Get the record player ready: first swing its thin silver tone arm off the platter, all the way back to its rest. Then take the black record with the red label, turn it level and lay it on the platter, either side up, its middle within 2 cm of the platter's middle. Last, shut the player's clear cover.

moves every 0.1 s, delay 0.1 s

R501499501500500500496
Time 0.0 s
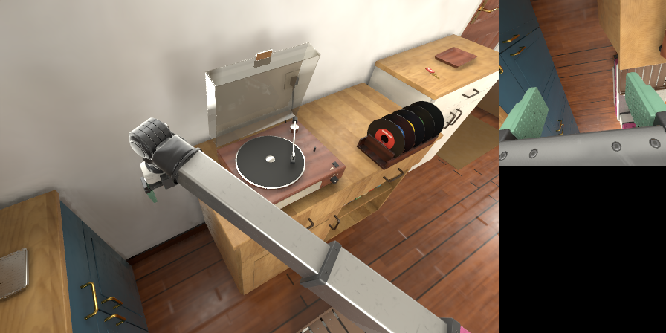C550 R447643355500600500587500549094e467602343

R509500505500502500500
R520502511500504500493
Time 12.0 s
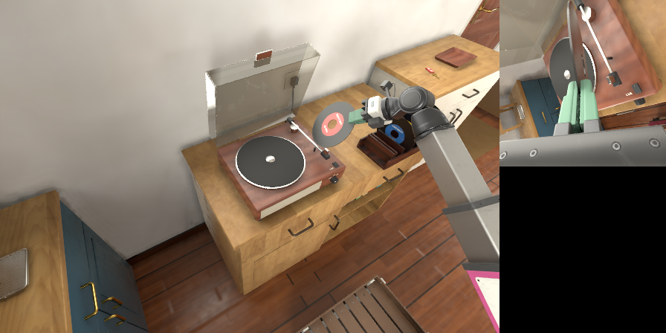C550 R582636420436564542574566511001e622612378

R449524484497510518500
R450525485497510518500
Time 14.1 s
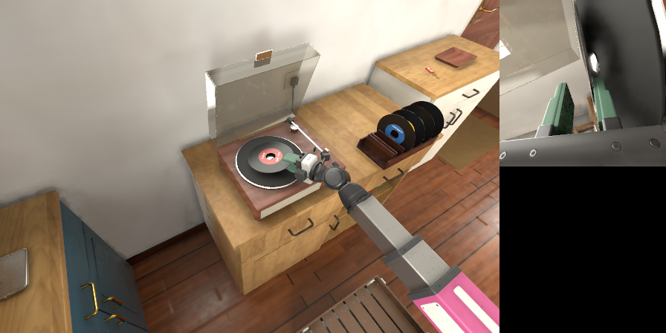C550 R533670406425524561519597485027e583661355

R500501501497499496500
R499503501493499492500
R499505501490500488500
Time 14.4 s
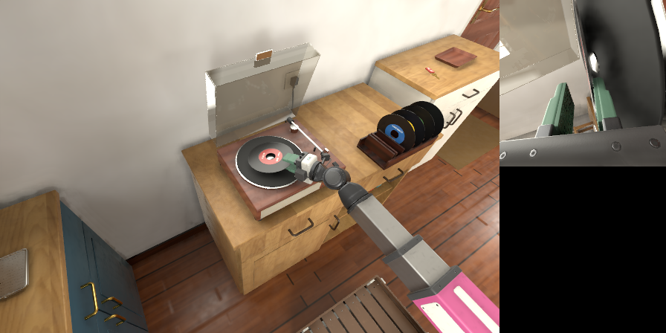C550 R533670406425526561521597484027e583660355

R500505501488501486500
R500505501487500484500
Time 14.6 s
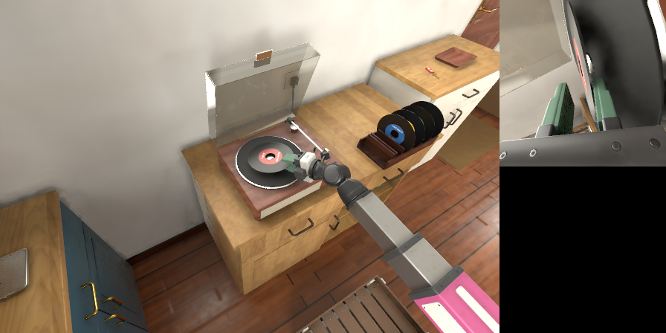C550 R533671406427536558528593477027e581657357

R501506500487500484500
R502506499489500486500
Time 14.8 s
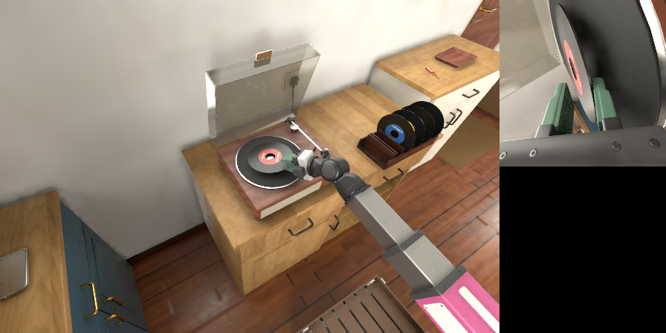C550 R533673406432549555538587469027e579653359

R506504496490500488500
R511502492494500492500
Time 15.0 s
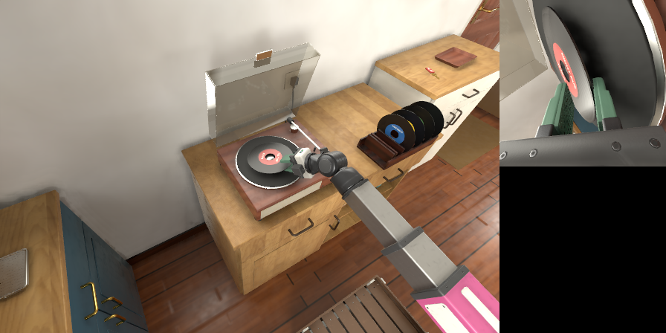C550 R533674406438560550546580462027e577649361

R515500488
R511500491
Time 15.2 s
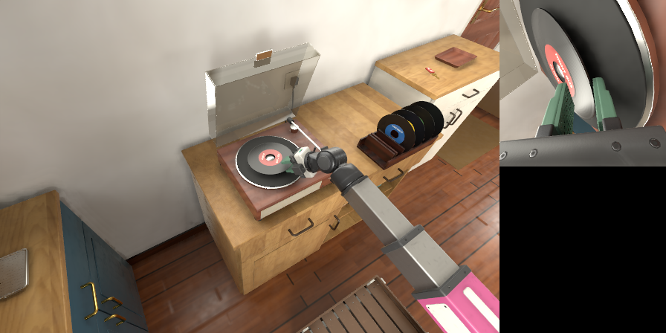C550 R535675405442566547552575458027e577647361

R505499496
hold
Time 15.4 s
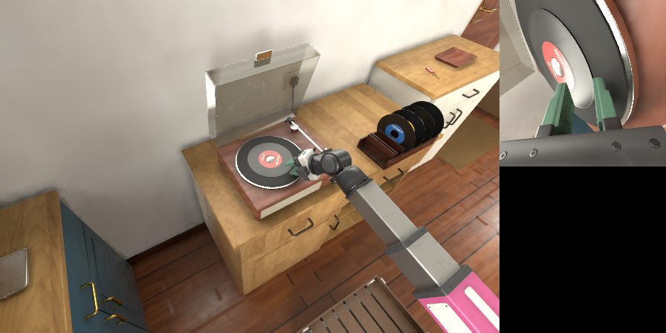C550 R538675402442567547552574458026e579647358

hold
R500486501497501499503
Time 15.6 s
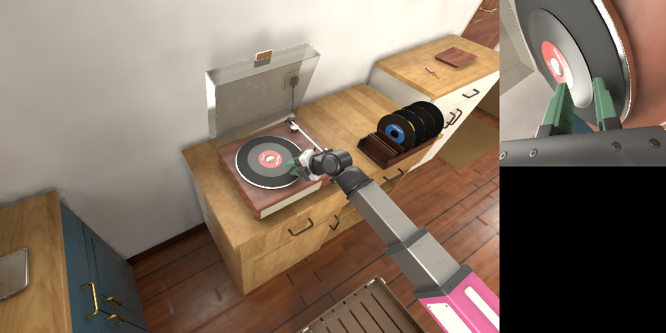C550 R538675402442567547552575458026e579647358

R499471502495501499505
R498457505492502499500
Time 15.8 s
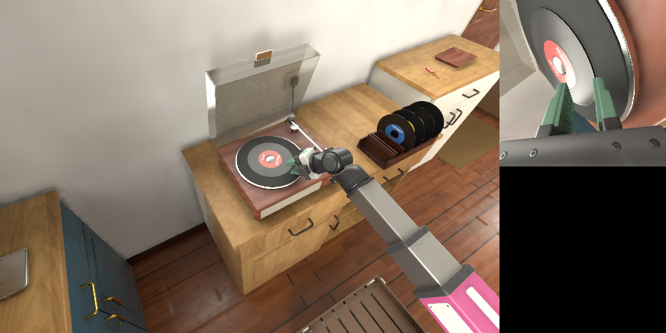C550 R538671402443568546552573456031e579645359

R497451507491502498504
R496447510490502498500
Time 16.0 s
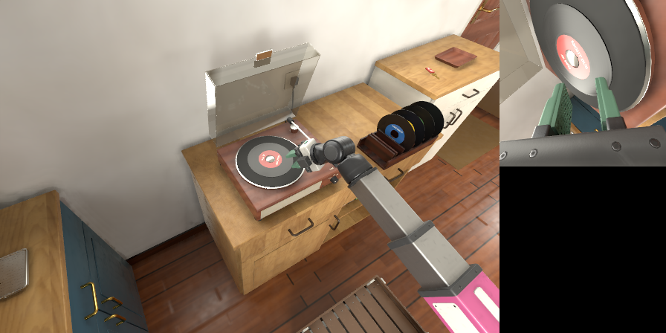C550 R537662403444571543552570451036e578637361

R494447513490502498504
R493448516490503498500
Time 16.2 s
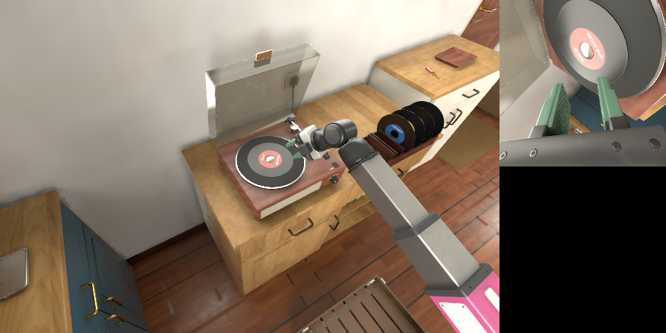C550 R537651405446575538552566446040e576626365

R492449517491503498503
R491450519491502498500
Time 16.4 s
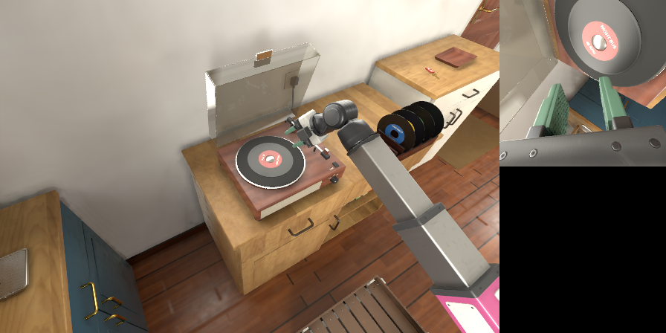C550 R535641408448578534552561440043e574614370

R490451521491502499504
R489451524490502499500
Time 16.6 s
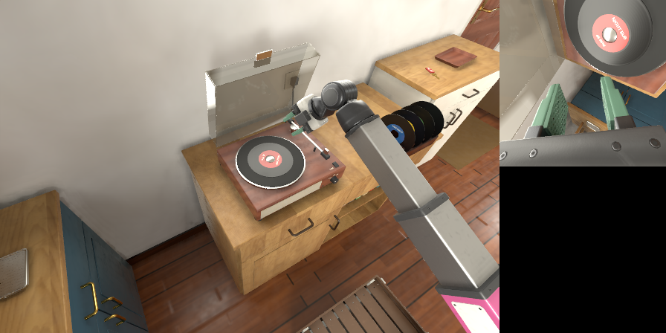C550 R533631412449581530552556436047e571604376

R488453525490502498503
R487453527490502498500
